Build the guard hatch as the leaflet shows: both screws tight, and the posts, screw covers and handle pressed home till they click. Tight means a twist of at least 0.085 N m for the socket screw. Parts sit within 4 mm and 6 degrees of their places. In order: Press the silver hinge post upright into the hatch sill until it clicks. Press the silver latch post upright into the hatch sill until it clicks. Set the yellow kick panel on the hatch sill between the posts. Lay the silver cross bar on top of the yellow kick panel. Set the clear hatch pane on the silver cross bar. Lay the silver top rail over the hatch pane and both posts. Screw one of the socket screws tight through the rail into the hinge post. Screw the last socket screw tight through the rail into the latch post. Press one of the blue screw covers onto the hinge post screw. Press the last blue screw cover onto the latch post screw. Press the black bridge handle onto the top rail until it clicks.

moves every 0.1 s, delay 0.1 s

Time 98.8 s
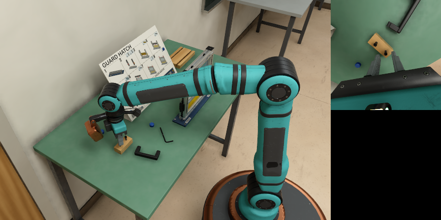C542 R457728454501600500541500409032

hold
R502500500500500501468
hold
hold
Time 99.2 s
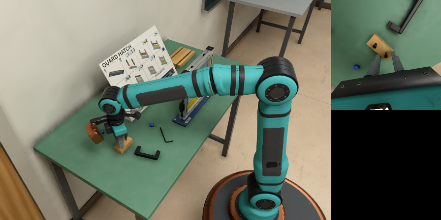C542 R458730454500600500541500409032

hold
hold
hold
hold
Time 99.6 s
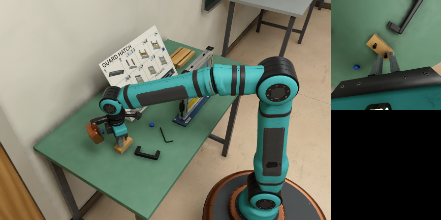C542 R458730454500600500541500409008

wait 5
R501498501
hold
hold
R501486501
R503473501500499500500
R510456505500494500500
